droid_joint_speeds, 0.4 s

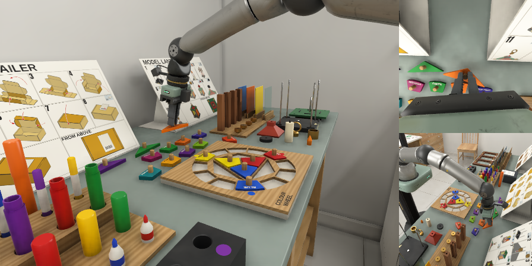R joints 21 67 23 49 -21 55 -10, 777 -143 844, 21 2 -98, 11 -99 0, 11. Torso joints 504. Base. Camera 284 486 1040, 50 -81 -29, -85 -52 -3

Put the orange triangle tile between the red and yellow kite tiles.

[0.03, -0.69, -0.18, 1.29, -0.01, -0.63, 0.89, 1.00, 0.001, 0.000, 0.000, 0.000]
